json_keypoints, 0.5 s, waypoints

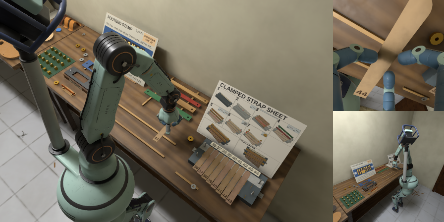R 310 -88 918, 1 0 -100, 4 -100 0, 31, tips 0 -25 133, 19 12 132, -19 12 132. Base. Camera -245 -525 1954, 48 39 -79, 63 -77 0
{"arm": {"points": [308.7, -88.0, 1037.5, 308.7, -62.7, 917.5, 311.0, -113.7, 917.6], "thumb": [0.0, -25.3, 132.7], "index": [19.1, 12.1, 131.5], "middle": [-19.1, 12.2, 131.6]}, "base": [0.0, 0.0, 0.000]}

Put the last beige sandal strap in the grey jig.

{"arm": {"points": [302.8, -287.5, 1037.8, 303.1, -271.7, 917.4, 303.7, -308.1, 918.2], "thumb": [0.0, -22.3, 130.7], "index": [17.7, 10.1, 130.3], "middle": [-18.3, 9.9, 130.1]}, "base": [0.0, 0.1, 0.000]}
